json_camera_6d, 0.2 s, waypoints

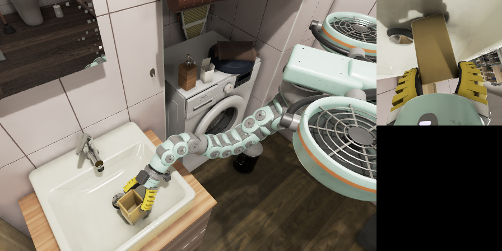R -178 251 819, -56 83 5, 73 51 -46, 64. Camera 815, 5 -66 -75
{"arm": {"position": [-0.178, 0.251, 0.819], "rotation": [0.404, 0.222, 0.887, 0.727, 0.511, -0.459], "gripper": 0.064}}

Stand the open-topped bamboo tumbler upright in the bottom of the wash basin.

{"arm": {"position": [-0.178, 0.251, 0.819], "rotation": [0.392, 0.222, 0.893, 0.727, 0.520, -0.448], "gripper": 0.083}}
